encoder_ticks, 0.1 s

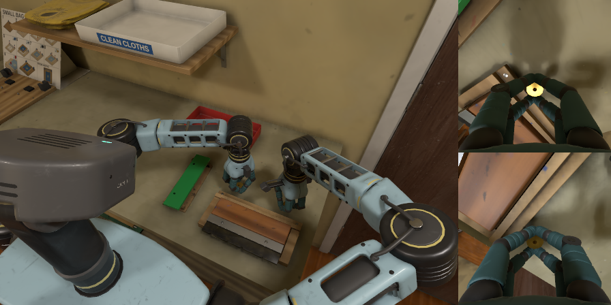R joints -61 136 55 104 -73 72 -169, 470 -203 839, -1 0 -100, 77 63 -1, 0, tips 19 -3 130, 19 7 130, -19 4 131, -19 -6 131. L joints 87 4 -86 74 -94 93 34, 480 -45 839, 0 1 -100, 81 -58 -1, 0, tips 19 5 131, 19 -5 131, -19 -4 131, -19 3 130. Torso joints 571. Base. Camera -8 -245 1538, 63 29 -72, 40 -91 -2
1352,3590,2672,3235,1219,2871,131,0,19,-3,130,19,7,130,-19,4,131,-19,-6,131,3037,2099,1074,2894,977,3111,2434,0,19,5,131,19,-5,131,-19,-4,131,-19,3,130,571,0,0,2048

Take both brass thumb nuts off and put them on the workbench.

1331,3600,2662,3215,1209,2846,145,0,19,10,123,19,-14,118,-19,-18,117,-19,18,117,3025,2096,1061,2876,963,3088,2338,0,18,-10,122,19,19,116,-19,18,117,-19,-17,118,571,0,0,2048
